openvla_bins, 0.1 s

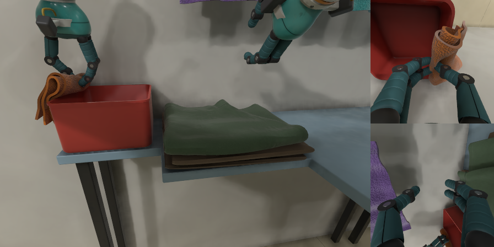R 143 -176 357, -12 -6 99, 5 100 6, 50, tips 0 -34 145, 12 33 146, -12 33 147. L -245 -104 397, -11 80 59, -99 -1 -17, 3, tips 0 12 144, 12 -9 145, -12 -7 146. Base. Head -8 23. Camera 980, 0 -92 -39

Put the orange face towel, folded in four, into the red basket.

128 128 128 128 128 128 101 128 128 128 128 128 128 128 128 128 132 131 130 125 128 128 0 128 128 128 128 128 128 128 128 128 128 128 128 128 128
